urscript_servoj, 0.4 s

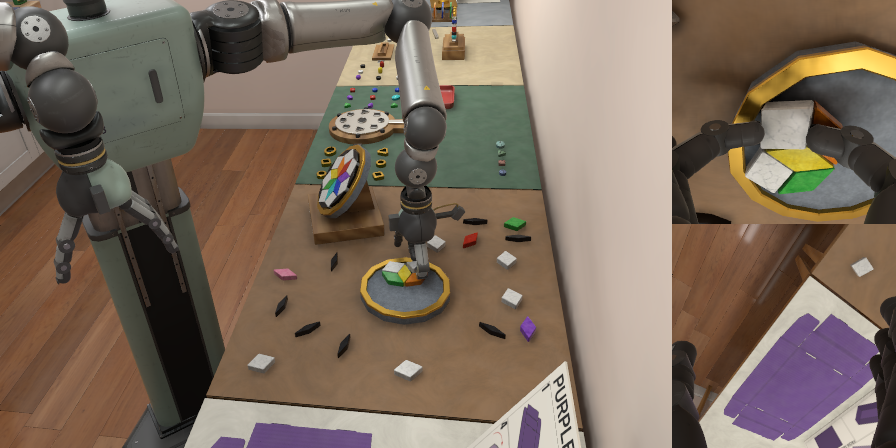R joints 135 29 -110 127 -69 33 97, 397 -103 328, 0 0 -100, 0 100 0, 126, tips 0 -75 145, 23 74 147, 0 74 147, -23 74 147. L joints 77 82 -103 115 -67 -12 -84, 369 439 30, 1 0 -100, 91 -40 1, 27, tips 0 24 129, 23 -86 141, 0 -21 131, -23 -88 140. Torso joints 813. Base. Camera 1191 -153 851, -73 37 -57, 50 86 -8
servoj([2.3599, 0.5083, -1.9222, 2.2117, -1.1983, 0.5770, 1.6916]) # right
rq_move(0) # right
set_thumb([0.000, -0.075, 0.145]) # right
set_index([0.023, 0.074, 0.147]) # right
set_middle([0.000, 0.074, 0.147]) # right
set_ring([-0.023, 0.074, 0.147]) # right
servoj([1.3496, 1.4323, -1.7972, 1.9997, -1.1648, -0.2132, -1.4596]) # left
rq_move(201) # left
set_thumb([0.000, 0.024, 0.129]) # left
set_index([0.023, -0.086, 0.141]) # left
set_middle([0.000, -0.021, 0.131]) # left
set_ring([-0.023, -0.088, 0.140]) # left
set_torso([0.813])
set_base([0.000, 0.000, 0.0000])

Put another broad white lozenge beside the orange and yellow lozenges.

rq_move(193) # left
set_thumb([0.000, 0.025, 0.129]) # left
set_index([0.023, -0.090, 0.139]) # left
set_middle([0.000, -0.023, 0.131]) # left
set_ring([-0.023, -0.091, 0.138]) # left
set_base([0.000, 0.000, -0.0003])
